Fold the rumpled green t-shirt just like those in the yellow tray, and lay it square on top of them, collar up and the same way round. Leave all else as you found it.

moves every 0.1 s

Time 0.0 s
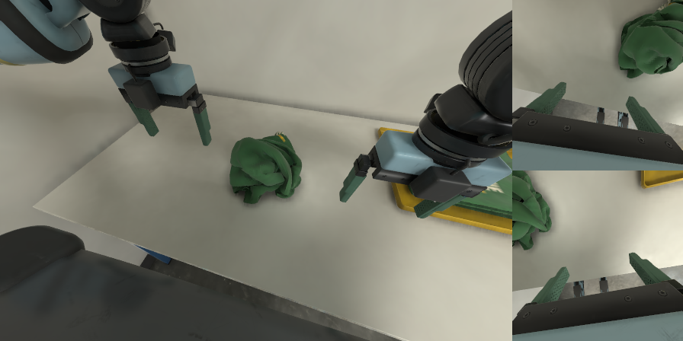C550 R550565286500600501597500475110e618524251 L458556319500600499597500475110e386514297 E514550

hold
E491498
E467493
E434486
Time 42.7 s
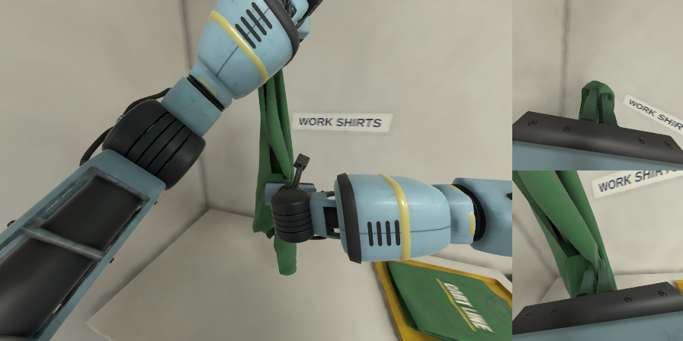C520 R521550365514516598599500486004e581526280 L504463382483509598598500517006e464512310 E517520

R527486489501499500500 L493501500500507500500
R528483489 L493500500501508500500
R529482489501499500500 L492501500500509500500
R528480489 L491501499500509500500
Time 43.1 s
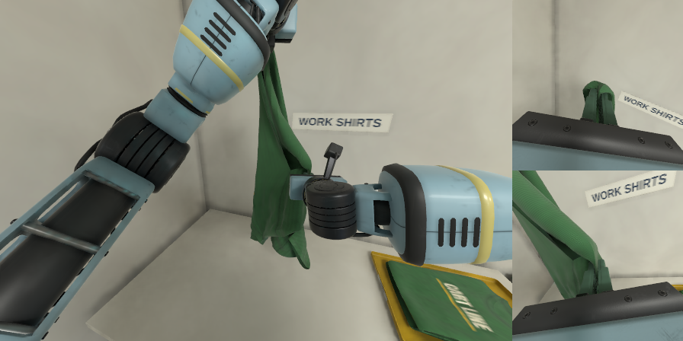C520 R534543360513515598599500487004e594522273 L500463382495509600600500505006e455516315 E517520

R528479490500498500500 L492501500500509500500
R527477491500498500500 L492502500500509500500
R526476491501499500500 L492502500500509500500
R524474492501499500500 L492502501500509500500
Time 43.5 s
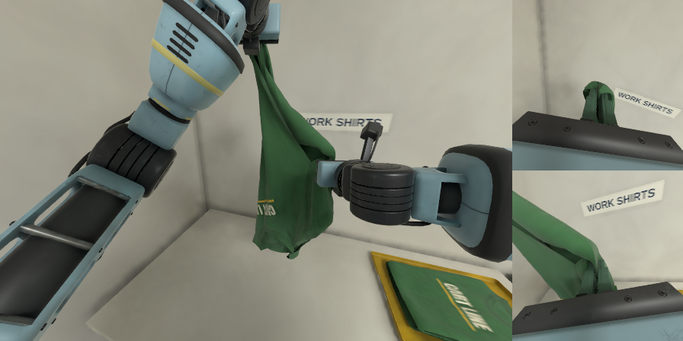C520 R546532356510514599599499490004e605519263 L497464382509509599600500491006e448520319 E517520

R523473493501499501500 L492503501500509500500e481508506
R522472495 L492503501500509500500
R521470496501500500500 L491503501500508500500
R521468496 L492504500500507499500
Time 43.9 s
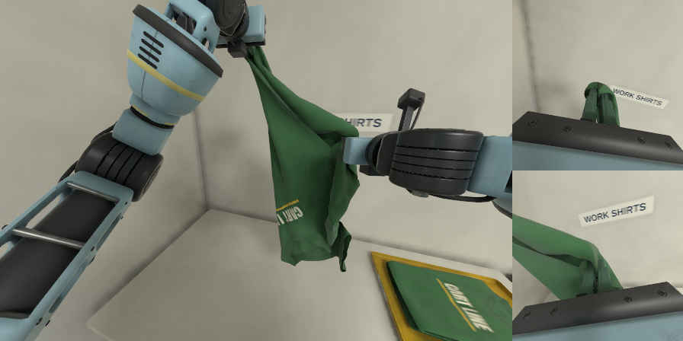C520 R555519353509513599600500490004e612516254 L493465382522508597598500478006e440524321 E517520

R520468497501500500500 L492506500500507500500
R520467499502500500500 L492506501500507500500
R518466500 L493505501500507500500
R517465501501500500500e501489487 L493506501500507500500
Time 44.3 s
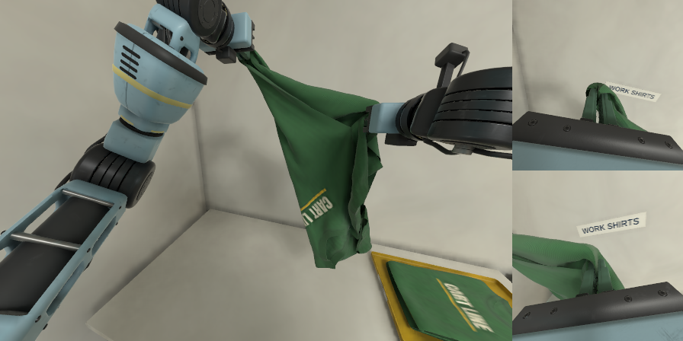C520 R564504353509511599600500491004e615513247 L490468382532509594595500468006e435529323 E517520

R516466501501500500500 L493507501500507500500
R514467501 L493506501500506500500
R513468502501500500500 L494507501500506500500
R511469503 L495506500500505500500
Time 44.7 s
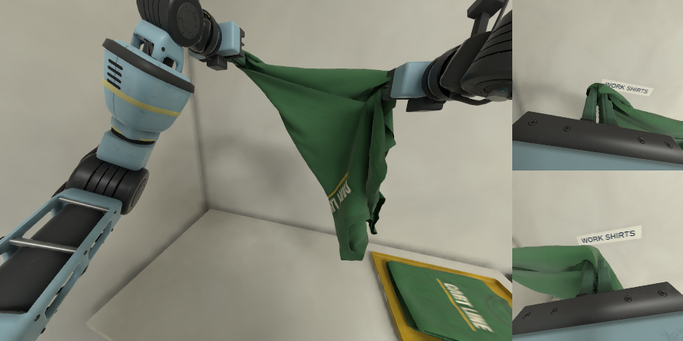C520 R570490354510510599600500490004e614508244 L487471383541508591591500459006e430533324 E517520

R510470504502500500500 L495506500500505500500
R508473503 L495505500500505500500
R507476503 L496505501500504500500
R506478503 L497504501500503500500
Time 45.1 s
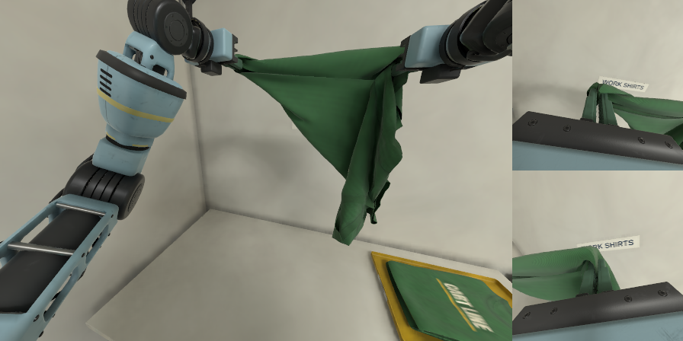C520 R574478355509509599600500491004e611506244 L485473383547508588588500453006e427537325 E517520

R504482503 L497504501500503500500
R502490501501500500500
R501496500
hold
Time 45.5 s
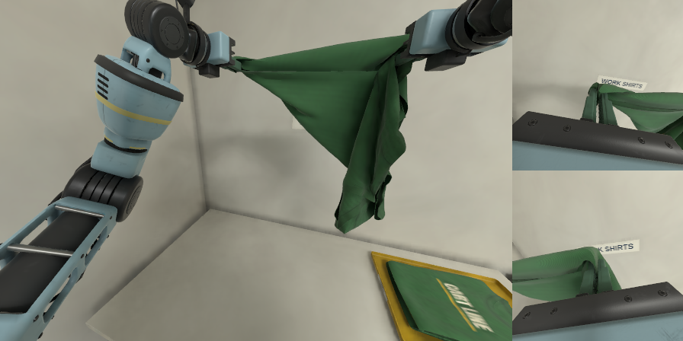C520 R574475356509508599600500491004e610504244 L485474383549508587587500451006e425538325 E517520

hold
hold
L499500500
hold
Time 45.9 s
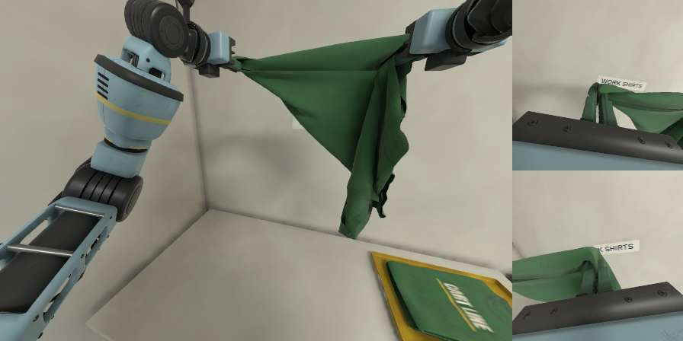C520 R574475356509508599600500491004e610504244 L484474383549508587587500451006e425538325 E517520

hold
E492502
R500500500 E473508
E451514
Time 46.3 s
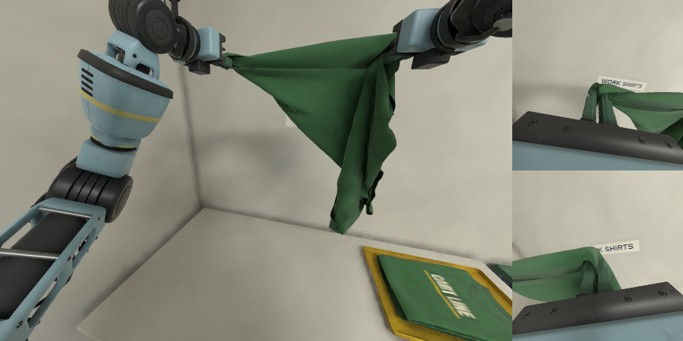C521 R566474360503508600600500497004e608504252 L475474382543508590590500456006e419538320 E514521

E443516
E456512
hold
hold
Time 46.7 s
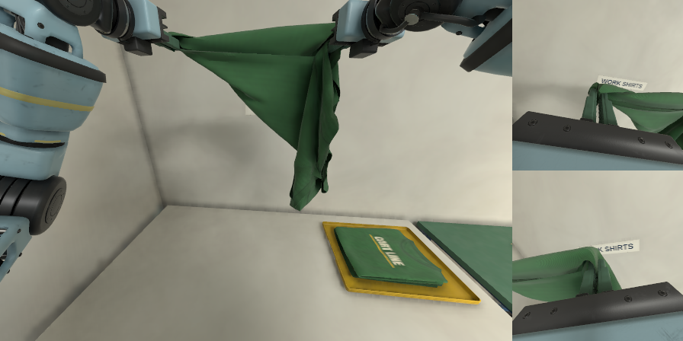C524 R541473371485508599599500515004e602503271 L447472376527508596596500473006e404537305 E503524

hold
hold
hold
hold
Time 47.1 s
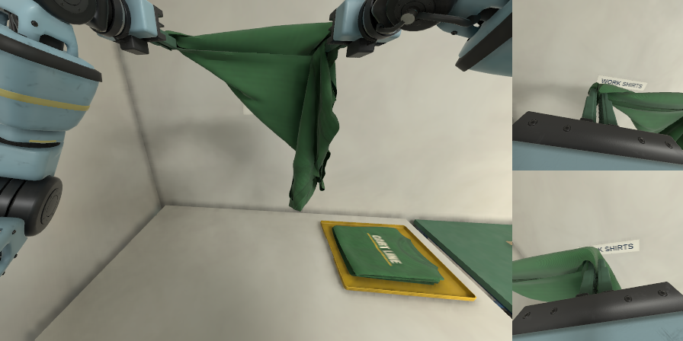C524 R540473371485508599599500515004e602503272 L446472375526508596597500474006e403536304 E503524

hold
hold
hold
hold
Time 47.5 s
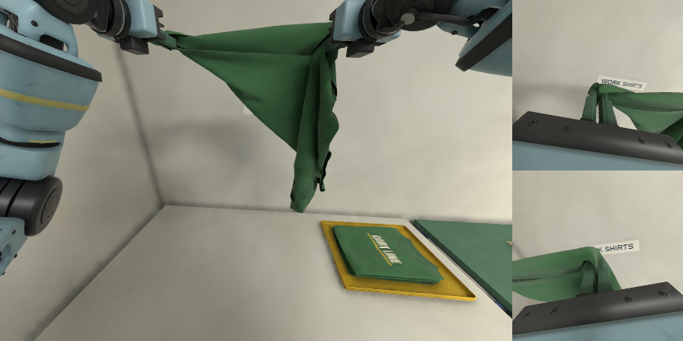C524 R540473371485508599599500515004e602503272 L446472375526508596597500474006e403537304 E503524

hold
hold
hold
hold
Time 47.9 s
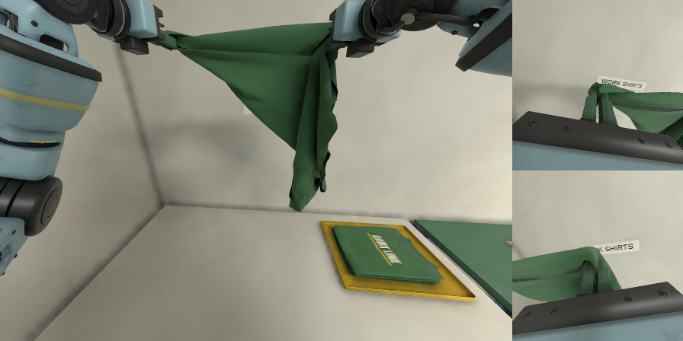C524 R540473371485508599599500515004e602503272 L446472375526508596597500474006e403536304 E503524

hold
hold
hold
hold
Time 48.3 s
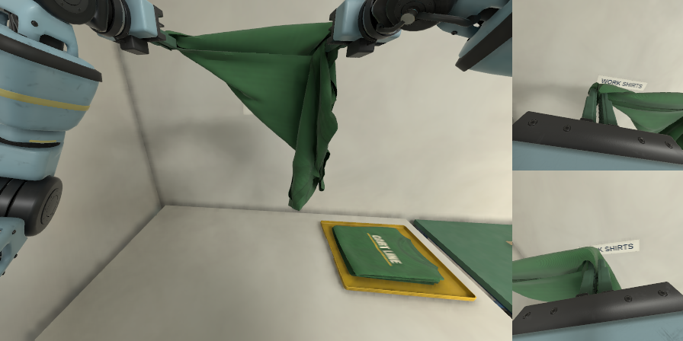C524 R540473371485508599599500515004e602503272 L446472375526508596597500474006e403536304 E503524

hold
hold
hold
hold
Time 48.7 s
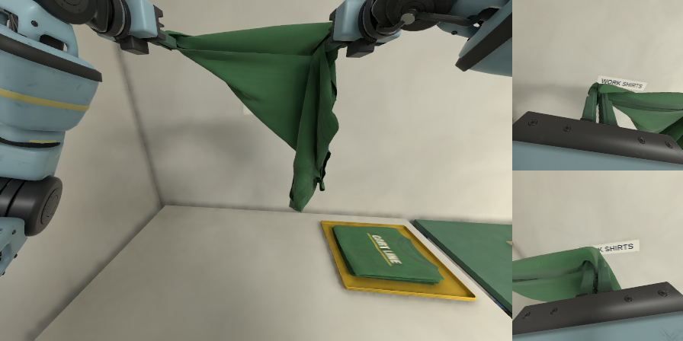C524 R540473371485508599599500515004e602503272 L446472375526508596597500474006e403536304 E503524

hold
hold
hold
hold
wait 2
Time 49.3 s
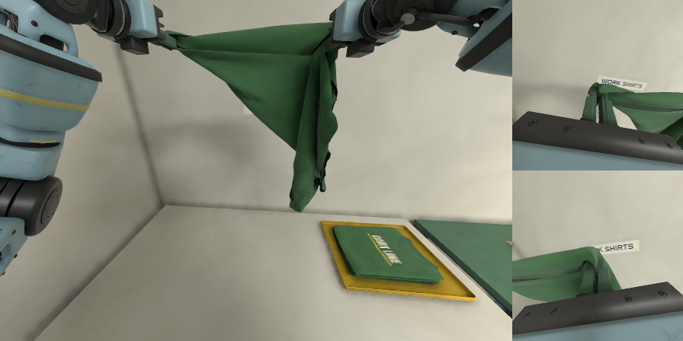C524 R540473371485508599599500515004e602503272 L446472375526508596597500474006e403536304 E503524

hold
hold
hold
hold
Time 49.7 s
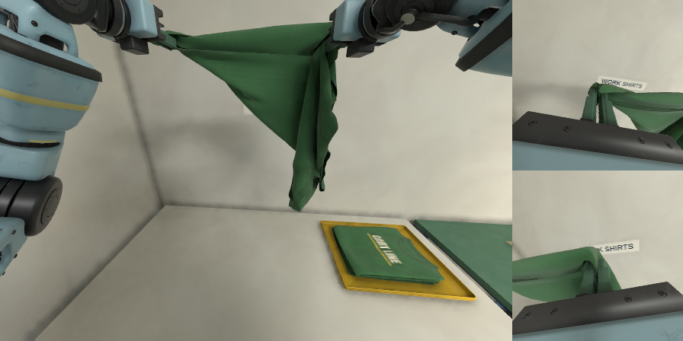C524 R540473371485508599599500515004e602503272 L446472375526508596597500474006e403536304 E503524

hold
hold
R497500500498500500509
R494500501496500500500
R490499501494500499509
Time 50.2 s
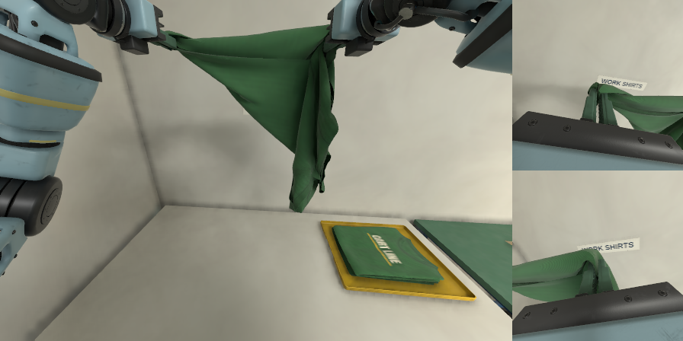C524 R539473371485511598599500515005e600502272 L446472375526508596597500474006e403536304 E503524

R488500500492500499500
R487499500492500499509
R486499500491500498500
R485499500491500498509
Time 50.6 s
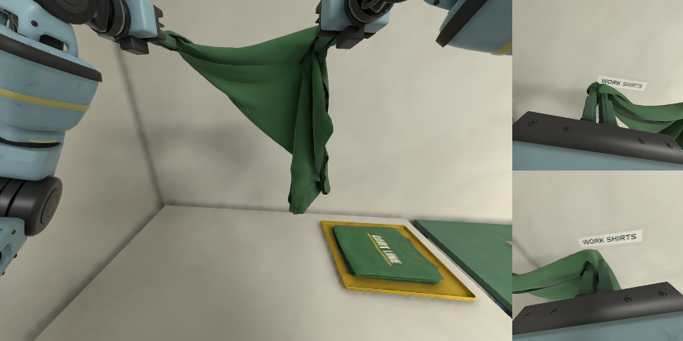C524 R533473372485524596599500515006e592498274 L446472375526508596597500474006e403536304 E503524

R486499500491500499500
R487500501491501499500
R488500500492500499500
R490499500494500499500
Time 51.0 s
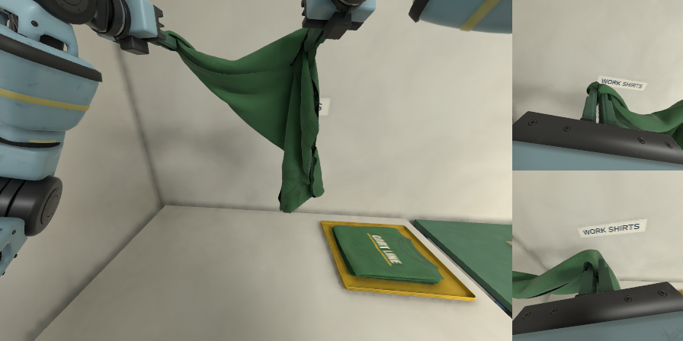C524 R527473372486537592599500515006e582495277 L446472375526508596597500474006e403536304 E503524

R493499500495500499500
R496500500
R499500500
hold
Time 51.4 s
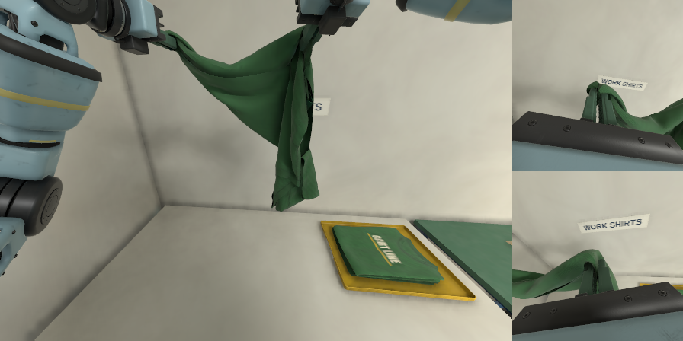C524 R525473372486542590599500515006e578495277 L446472375526508596597500474006e403537304 E503524

hold
hold
hold
hold
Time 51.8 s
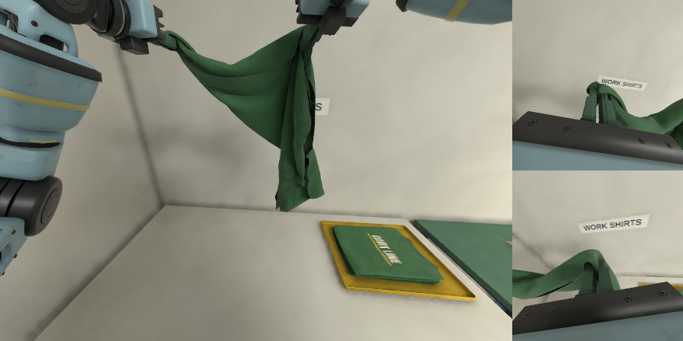C524 R525473372486542590599500515006e578494277 L446472375526508596597500474006e403536304 E503524

hold
hold
hold
hold
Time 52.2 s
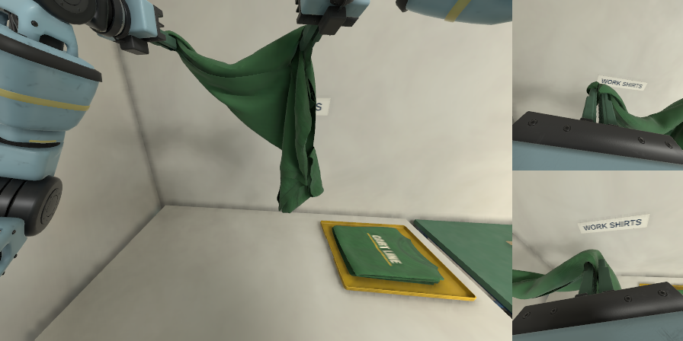C524 R525473372486542590599500515006e578495277 L446472375526508596597500474006e403536304 E503524

hold
hold
hold
hold
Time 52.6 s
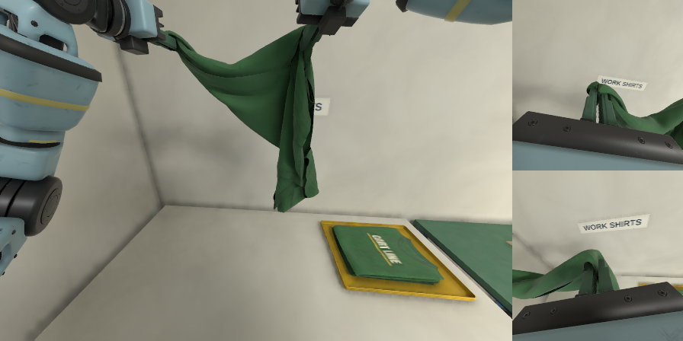C524 R525473372486542590599500515006e578495277 L446472375526508596597500474006e403536304 E503524

hold
hold
hold
hold
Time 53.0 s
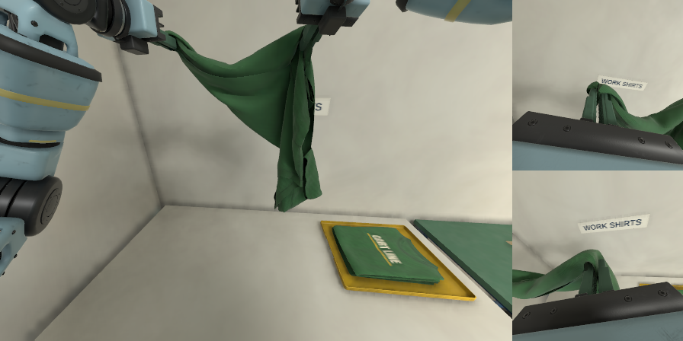C524 R525473372486542590599500515006e578495277 L446472375526508596597500474006e403536304 E503524

hold
hold
hold
hold
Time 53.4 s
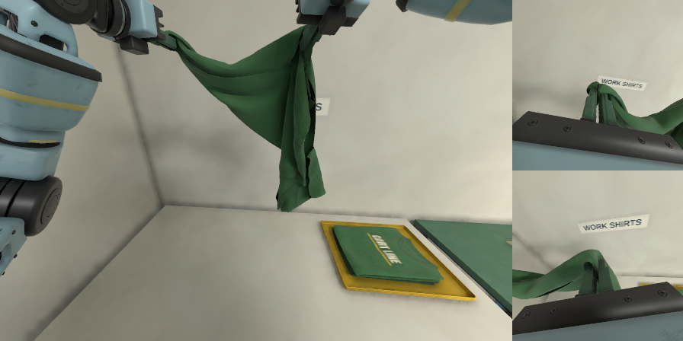C524 R525473372486542590599500515006e578495277 L446472375526508596597500474006e403536304 E503524

hold
hold
hold
hold
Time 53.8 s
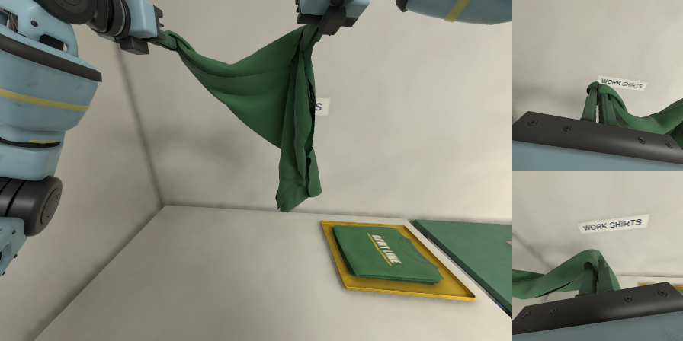C524 R525473372486542590599500515006e578495277 L446472375526508596597500474006e403536304 E503524

hold
hold
hold
hold
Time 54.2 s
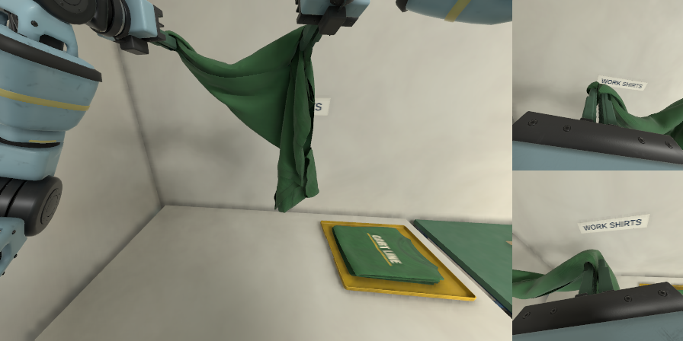C524 R525473372486542590599500515006e578495277 L446472375526508596597500474006e403536304 E503524

hold
hold
hold
hold
